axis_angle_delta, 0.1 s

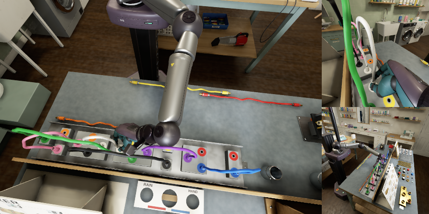R 677 52 940, 46 -38 -81, -64 -77 0, 2, tips 16 35 124, 16 59 125, 6 45 63, -10 43 56, -22 42 51. Base. Camera 751 219 1506, -41 -5 -91, -13 99 1

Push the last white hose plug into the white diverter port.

position: 0.0 -0.1 -0.5; rotation: 0.98 -0.20 0.03 0.1; gripper: 0.0; thumb: 0.3 2.3 -0.9; index: 0.5 -2.3 -1.0; middle: 0.0 0.0 0.0; ring: 0.0 0.0 0.0; little: 0.1 -0.1 0.1
base: 0.0 0.0 0.0
